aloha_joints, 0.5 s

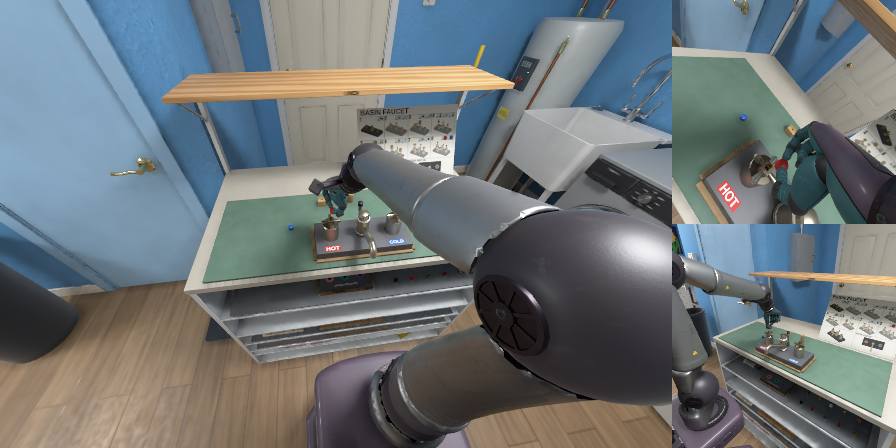R joints 42 1 48 107 16 37 -26, 494 88 143, 0 0 -100, 93 37 0, 5, tips 18 32 107, 18 59 108, 7 45 63, -10 43 56, -22 42 51. Torso joints 553. Base. Head -7 46. Camera 21 144 580, 69 -9 -72, -13 -99 0
[0.735, 0.009, 0.832, 1.876, 0.276, 0.652, -0.455, 0.05, 0.018, 0.032, 0.107, 0.018, 0.059, 0.108, 0.007, 0.045, 0.063, -0.010, 0.043, 0.056, -0.022, 0.042, 0.051, 0.553, 0.000, 0.000, 0.000, -0.130, 0.800]

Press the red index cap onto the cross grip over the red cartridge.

[0.722, -0.001, 0.840, 1.899, 0.268, 0.630, -0.427, 0.00, 0.020, 0.047, 0.098, 0.021, 0.044, 0.099, 0.007, 0.045, 0.063, -0.010, 0.044, 0.056, -0.021, 0.041, 0.051, 0.553, 0.000, 0.000, 0.000, -0.130, 0.800]
